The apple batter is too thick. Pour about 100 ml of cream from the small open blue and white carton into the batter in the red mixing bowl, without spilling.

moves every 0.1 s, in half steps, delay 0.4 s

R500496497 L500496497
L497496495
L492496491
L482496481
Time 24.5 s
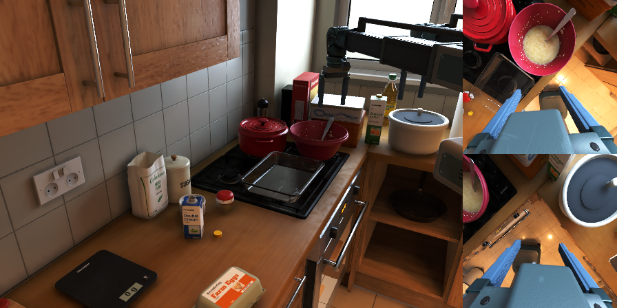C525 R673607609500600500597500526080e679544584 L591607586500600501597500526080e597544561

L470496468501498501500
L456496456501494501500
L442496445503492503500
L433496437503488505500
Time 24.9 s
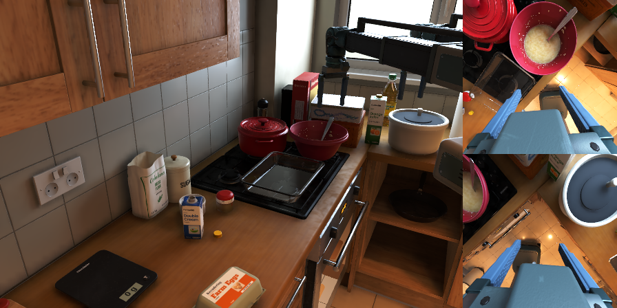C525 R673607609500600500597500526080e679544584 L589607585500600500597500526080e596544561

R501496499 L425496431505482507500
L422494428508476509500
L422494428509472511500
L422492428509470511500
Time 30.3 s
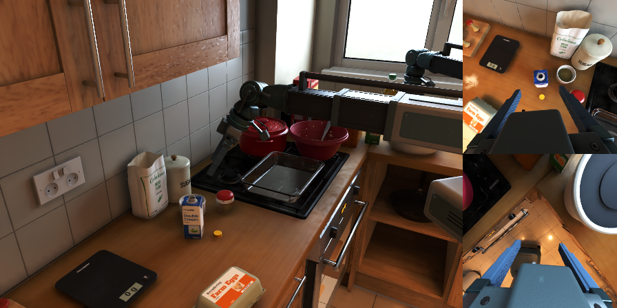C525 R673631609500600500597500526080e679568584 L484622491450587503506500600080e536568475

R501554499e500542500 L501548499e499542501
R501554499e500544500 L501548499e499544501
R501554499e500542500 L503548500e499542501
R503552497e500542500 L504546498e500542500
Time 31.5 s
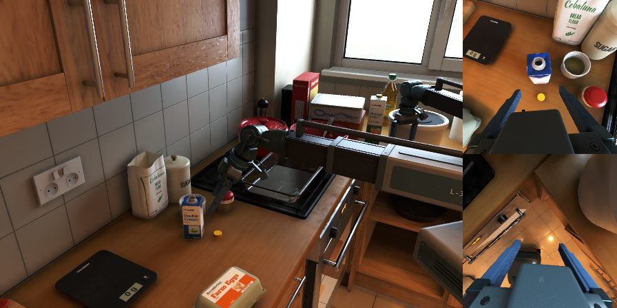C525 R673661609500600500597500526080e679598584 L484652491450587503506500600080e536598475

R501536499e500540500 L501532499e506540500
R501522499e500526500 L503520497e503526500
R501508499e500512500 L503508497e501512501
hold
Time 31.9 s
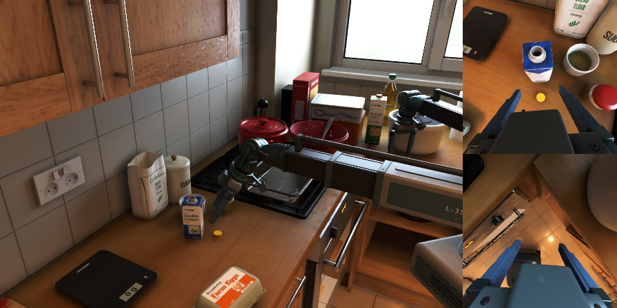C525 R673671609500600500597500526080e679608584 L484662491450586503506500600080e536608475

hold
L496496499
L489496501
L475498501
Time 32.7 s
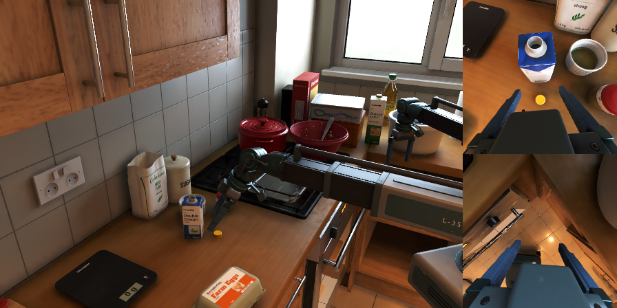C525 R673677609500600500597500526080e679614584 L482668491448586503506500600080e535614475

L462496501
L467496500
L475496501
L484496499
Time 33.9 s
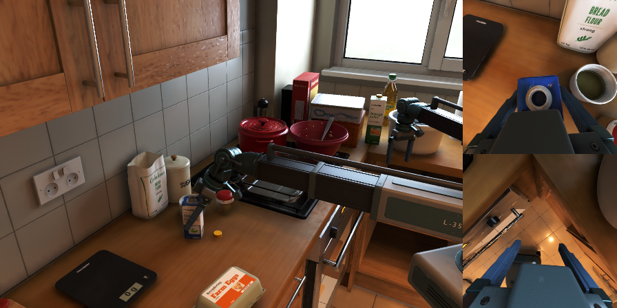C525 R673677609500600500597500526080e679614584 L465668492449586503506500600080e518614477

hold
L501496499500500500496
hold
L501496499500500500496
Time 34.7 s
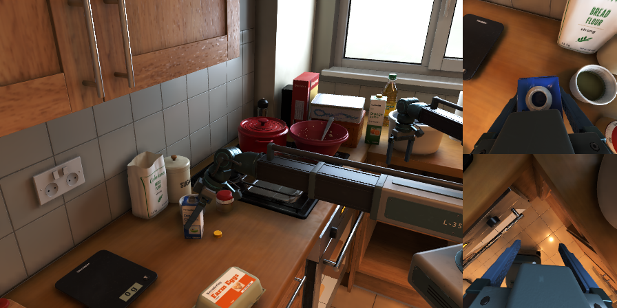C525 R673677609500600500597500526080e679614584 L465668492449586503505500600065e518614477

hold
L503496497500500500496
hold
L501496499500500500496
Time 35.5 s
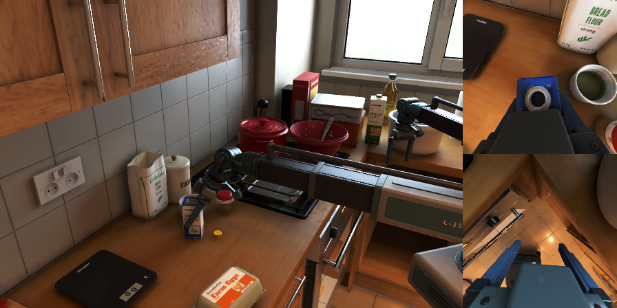C525 R673677609500600500597500526080e679614584 L465668492449586503505500600055e518614477

R503494500 L501492499
R503482500e501486501 L501482499e500486500
R503472497e500476500 L501470499e500476500
R503474497e500478500 L503472497e501478499
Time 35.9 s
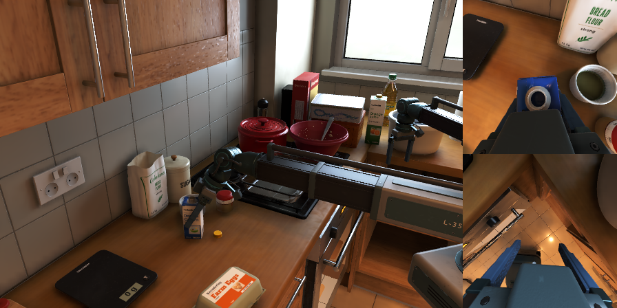C525 R673677609500600500597500526080e679614584 L465668492449586503505500600054e518614477

R501486499 L504482498
hold
L503494500
hold
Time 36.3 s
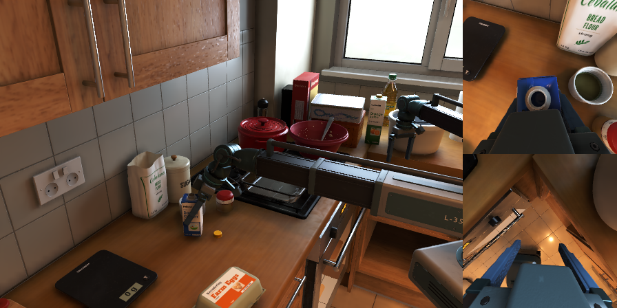C525 R673673609500600500597500526080e679611584 L464664492449586502505500600054e518611477

hold
L498492493
L494490486500500503500
L486486480500500506500
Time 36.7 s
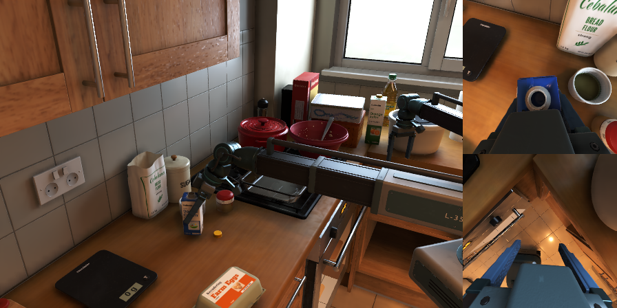C525 R673673609500600500597500526080e679610584 L464664492449586502505500600054e518610477

L480482474502500510500
L475476467501500514500
L471472461501500517500
L459474447501500514500
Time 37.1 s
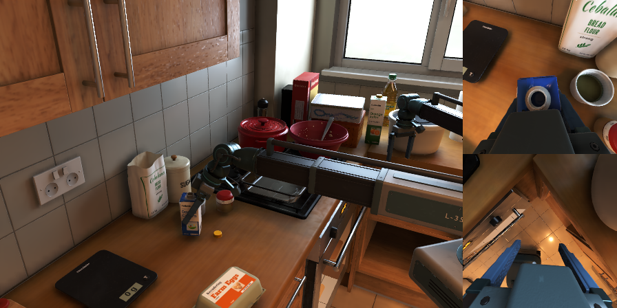C525 R673673609500600500597500526080e679610584 L463663490447585503505500600054e518610476

L447480434499502510500
L442488424500502506500
L442492421
L443494423
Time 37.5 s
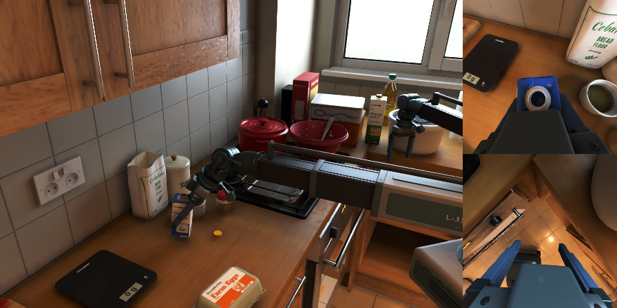C525 R673673609500600500597500526080e679610584 L456659483438579503505500600054e518610470

L440494423
L442494424500502500500
L443496423
L448498427500500497500
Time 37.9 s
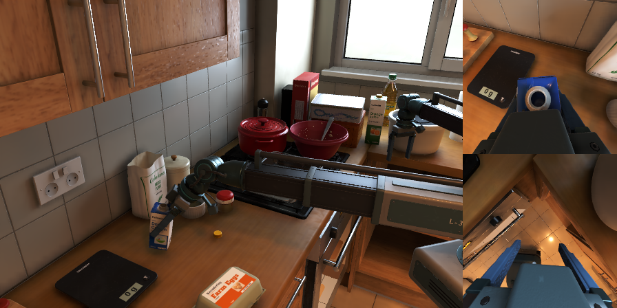C525 R673673609500600500597500526080e679610584 L443658466435576504506500600054e508610457

L454500435498500496500
L464506450500500492500
L478510464499500489500
L487508475499500489500
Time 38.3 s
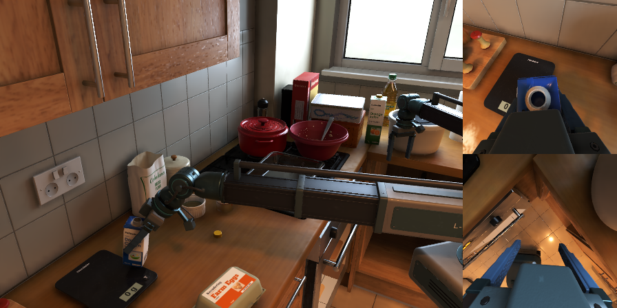C525 R673673609500600500597500526080e679610584 L429658450436577505507500600054e496610442

L493506483498500490500
L497502489500500492500
L500500492
L502500494500500494500
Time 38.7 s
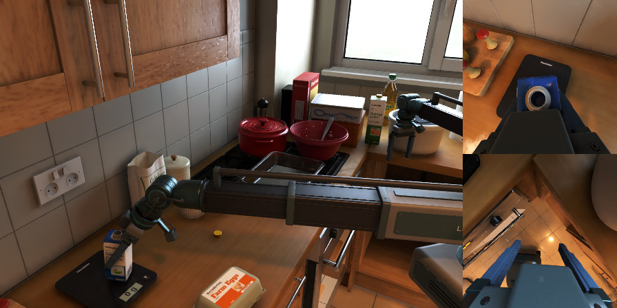C525 R673673609500600500597500526080e679610584 L422661440441581504507500600054e484610433

L504500498500500494500
L504500498500500494500
L504500498500500494526
L504500498500500497500
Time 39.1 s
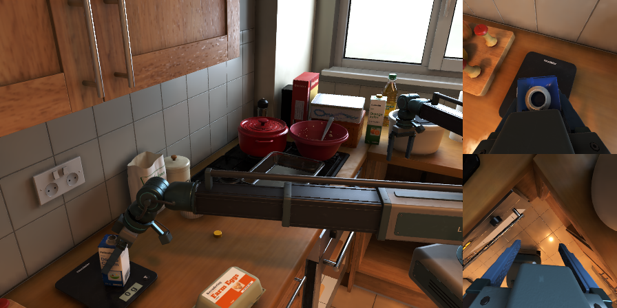C525 R673673609500600500597500526080e679610584 L421663438445584504507500600054e480610431

hold
hold
hold
hold
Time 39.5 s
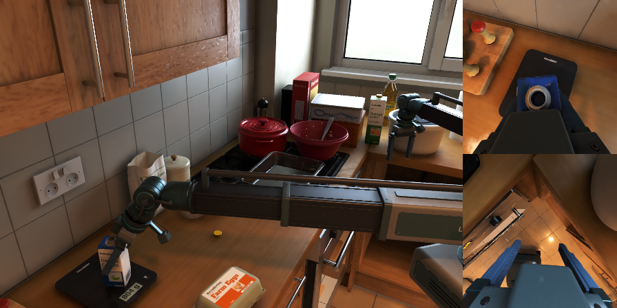C525 R673672609500600500597500526080e679610584 L421663438448585504507500600054e478610431

hold
L510494498
L518494498
L532494497
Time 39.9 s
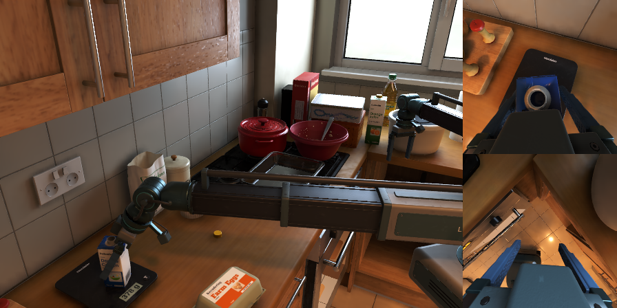C525 R673673609500600500597500526080e679610584 L421664438448586504507500600080e478610431

L542496495
L548496494
L545496495
L534496495
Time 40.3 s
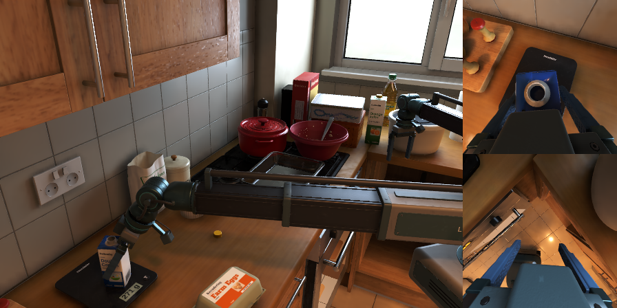C525 R673673609500600500597500526080e679610584 L423664438448585504507500600080e480610431

L521496497
L511496499
hold
hold
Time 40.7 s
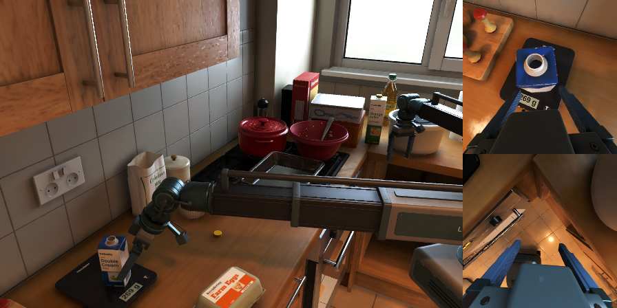C525 R673673609500600500597500526080e679610584 L433664437448586504507500600080e489610430

L496496499
L489496498
L479496500
L470496500
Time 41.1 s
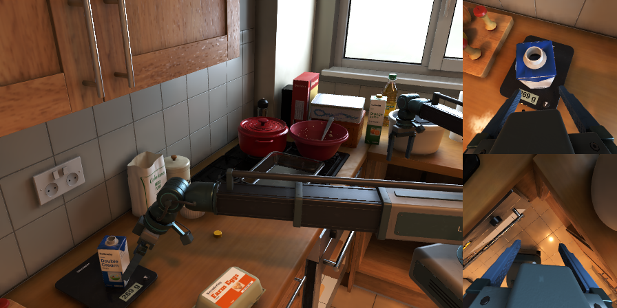C525 R673673609500600500597500526080e679610584 L434664437448586504507500600080e491610430

L465496501
L465496501
L470494500
L476494500
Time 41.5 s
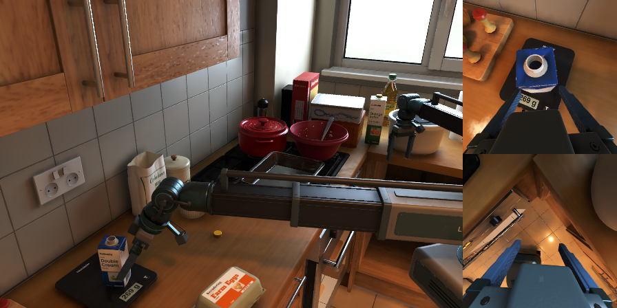C525 R673673609500600500597500526080e679610584 L431664437448586504507500600080e488610430

L484494499
L493496499
L499496499
L501494499500500500496
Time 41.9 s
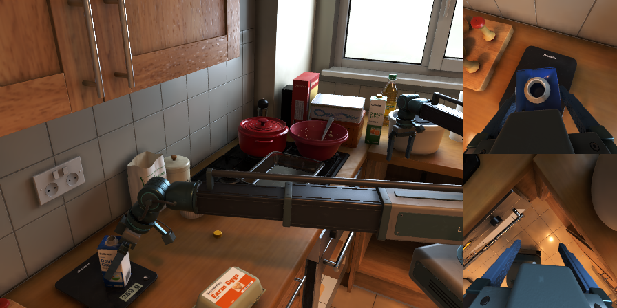C525 R673673609500600500597500526080e679610584 L423664437448586504507500600080e481610431

hold
hold
hold
L503494497500500500496
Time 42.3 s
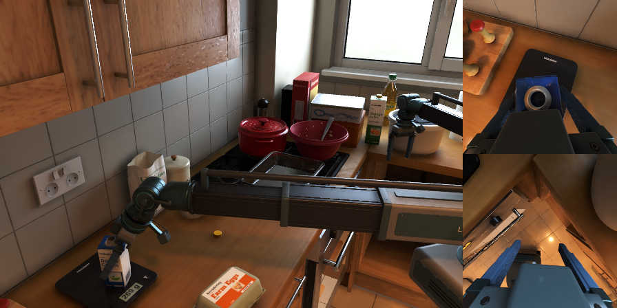C525 R673673609500600500597500526080e679610584 L421664438449586504507500600080e478610431

hold
L503494500500500500496
L503496500
L503496500500500500496
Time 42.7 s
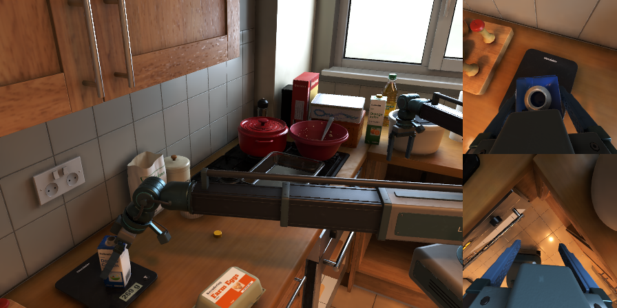C525 R673673609500600500597500526080e679610584 L421664438448586504507500600072e478610431

L503494497
L503494497500500500496
hold
L501496499501500499496
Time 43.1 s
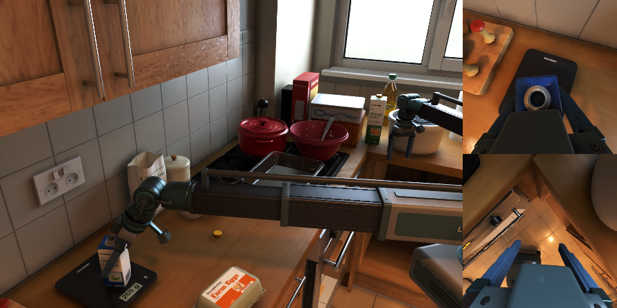C525 R673673609500600500597500526080e679610584 L421664438448586504507500600064e478610431

hold
L504494498500500500496
L504494498
hold
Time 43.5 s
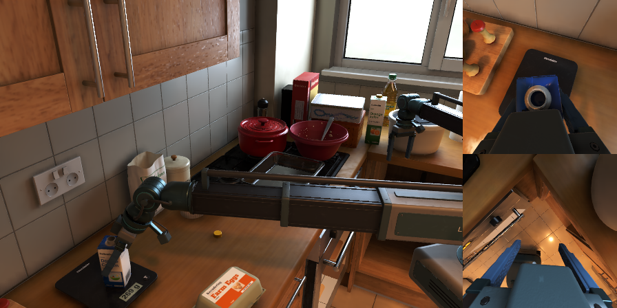C525 R673673609500600500597500526080e679610584 L421664438448586504507500600056e478610431

L501494499500500500496
hold
hold
L504494498500500500506
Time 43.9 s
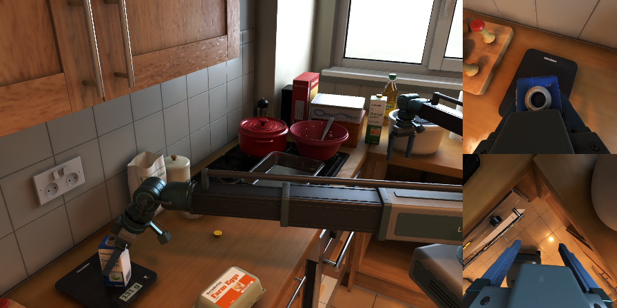C525 R673673609500600500597500526080e679610584 L421664438448586504507500600055e478610431

hold
hold
R504492498 L501490499
R504480498e500484500 L501478499e497484500
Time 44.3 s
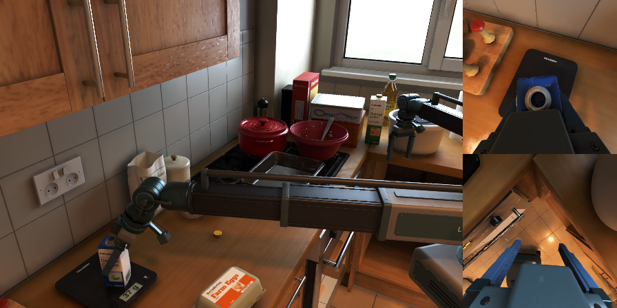C525 R673673609500600500597500526080e679610584 L421664438448586504507500600054e478610431

R501464499e500468500 L504462498e500468500
R501450499e497458500 L504448498e504458501
R501442499e500456500 L504438498e508456500
R503442500e500456500 L503438500e508456500
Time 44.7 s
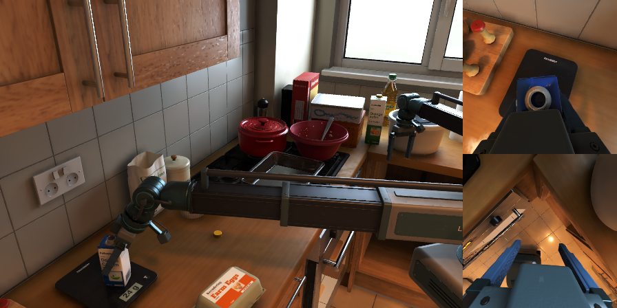C525 R673672609500600500597500526080e679609584 L421663438448586504507500600054e478609431

R503440500e500456500 L503440500e506456500
R504442498e500456500 L501442499e500456500
R503446497e500456500 L503448497e497456500
R503460497e500462500 L504462498e492462500
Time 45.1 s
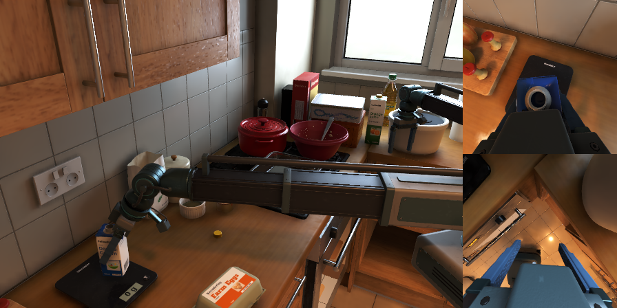C525 R673663609500600500597500526080e679601584 L421653438447585504507500600054e479601431

R501478499 L504480498
hold
R503500500
hold
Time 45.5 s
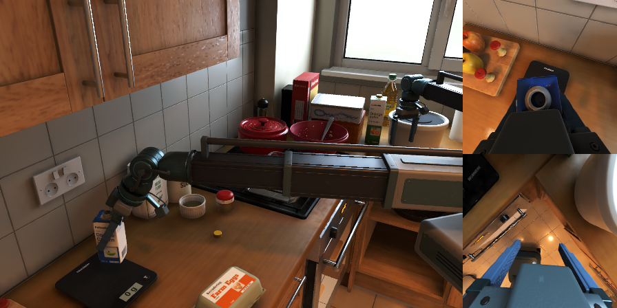C525 R673653609500600500597500526080e679591584 L421644438448585504507500600054e479591431

hold
L506494502
L510494509500502500500
L521494519500504500500
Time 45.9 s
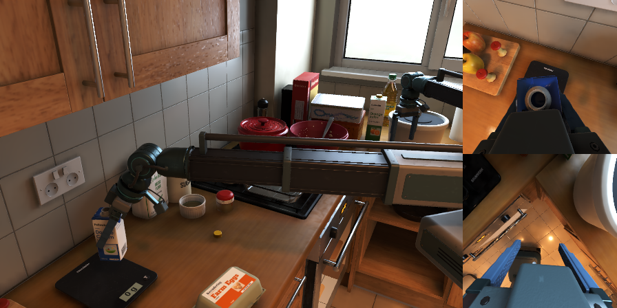C525 R673651609500600500597500526080e679588584 L421643438449586504507500600054e478588431

L529494528500506500500
L538494539500508500500
L547494550500508500500
L554494559500510500500
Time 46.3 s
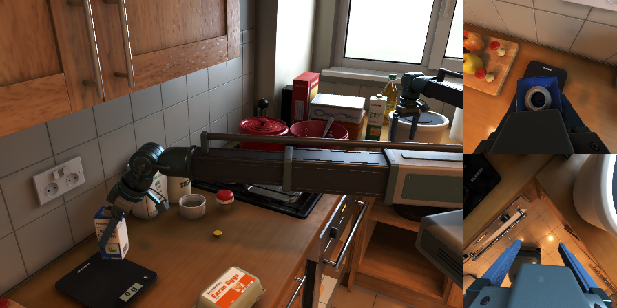C525 R673651609500600500597500526080e679589584 L422643439449586504508500600054e479589432

L562494569500514500500
L570496575501516499500
L573496581501516499500
L574494582500516500500
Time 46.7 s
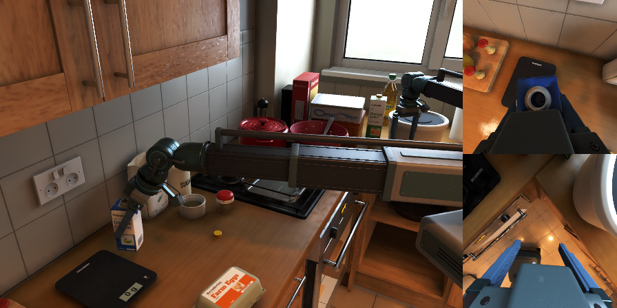C525 R673651609500600500597500526080e679588584 L431643449449585507514500599054e486588437

L576494583500516500500
L574496582501514499500
L573496581501514499500
L574494582500516500500
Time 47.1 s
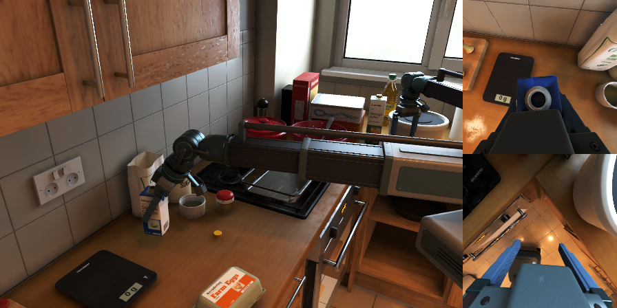C525 R673651609500600500597500526080e679588584 L445643466450586513526500597054e499588448

L573494581500516500500
L574496582500516500500
L576496583501516499500
L574496582501516499500
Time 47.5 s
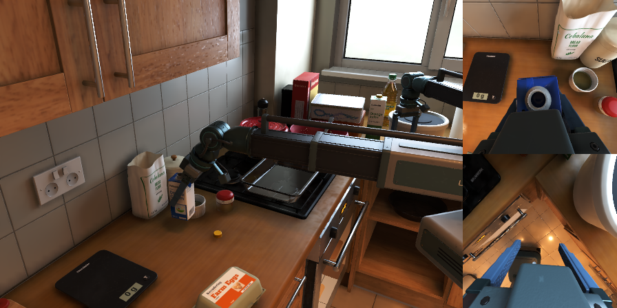C525 R673651609500600500597500526080e679588584 L461643485452586519536500593054e512588461

L574494582500516500500
L574494582500516500500
L575494581500516500500
L575496581500516500500
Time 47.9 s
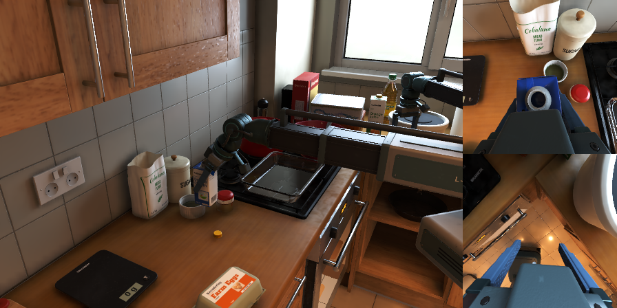C525 R673651609500600500597500526080e679588584 L477643503455586524547500588054e525588473

L574494582501516499500
L573492581506512500500
L573490581507508501500
L571484582511504502500
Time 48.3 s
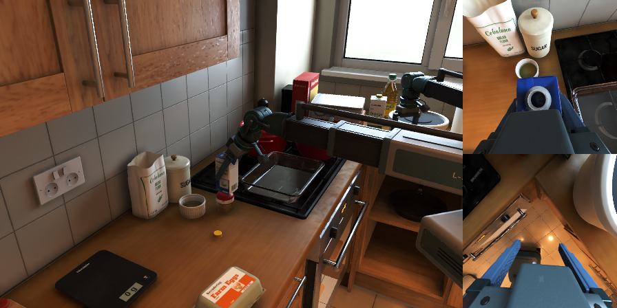C525 R673651609500600500597500526080e679588584 L493642522457586529558501582054e538588486

L571478582519500503500
L571472582523498504500
L569466582526498504500
L567460581530496505500
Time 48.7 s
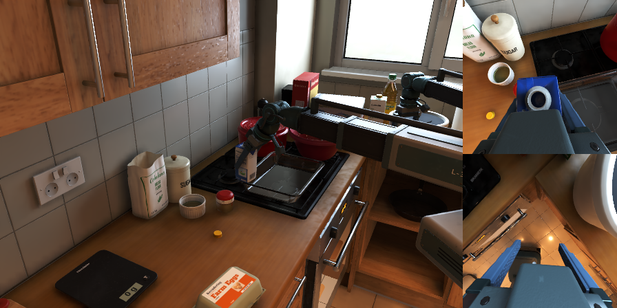C525 R673651609500600500597500526080e679588584 L509642540460584536564498577054e550588498

L567456578531496504500
L565454577533496502500
L562452574533496500500
L559452572534498498500
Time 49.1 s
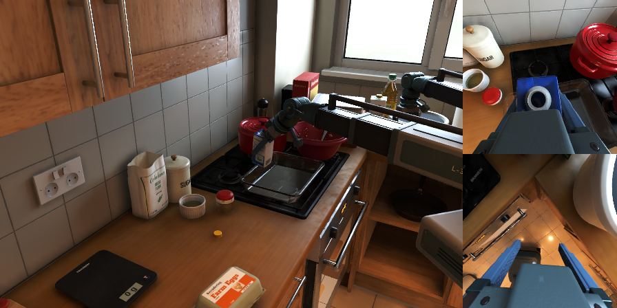C525 R673651609500600500597500526080e679588584 L524636559456575550563486577054e564588506

L559452569532498497500
L559452569532498494500
L561452570532498491500
L561456570532500488500
